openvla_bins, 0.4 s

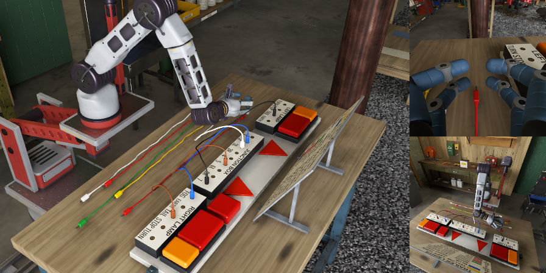R 148 -138 1644, 58 -25 78, 80 35 -48, 20, tips 18 -18 131, 18 18 131, -18 19 147, -18 -19 146. Base. Camera 1807, 1 -80 -60

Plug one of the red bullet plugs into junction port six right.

128 135 134 129 126 131 39 128 128 128 128 128 128 128 128 128 128 128 128 128 128 128
